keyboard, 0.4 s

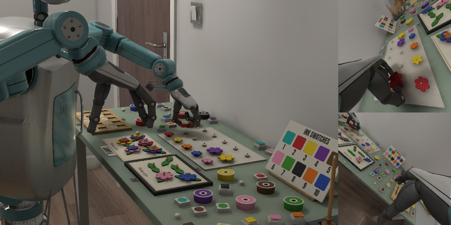R -98 301 993, 0 100 0, 91 0 41, 96, tips 15 -12 123, 21 106 124, 4 106 125. L 61 532 1711, 0 100 0, -82 0 58, 23, tips 16 -20 107, 17 -71 108, 6 -44 71. Base. Camera 564, 0 27 96, 100 0 0

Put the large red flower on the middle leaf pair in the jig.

L> a8 r28 s75 q7 x1
